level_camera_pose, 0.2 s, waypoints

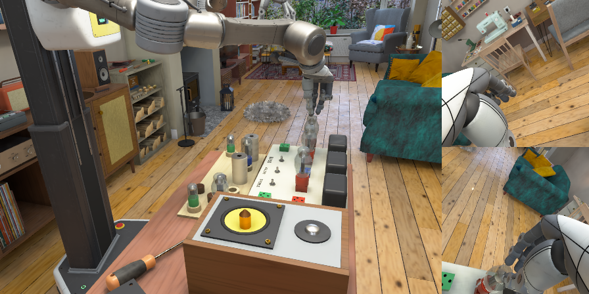R 253 300 918, 0 100 -1, 62 1 78, 8, tips 16 38 134, 26 63 135, 6 62 135, -11 44 71. L 188 92 1268, 0 100 0, -100 0 9, 104, tips 9 10 133, 25 -112 135, 7 -113 135, -11 -113 131. Camera 488, -2 40 92, 100 5 0
R563575480500600499562501578008t500500500i500500500m500500500r500500500 L547523567500600500400500509104t500500500i500500500m500500500r500500500

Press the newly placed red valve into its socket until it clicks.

R563575480500600499562501578004t500504499i500498501m500497499
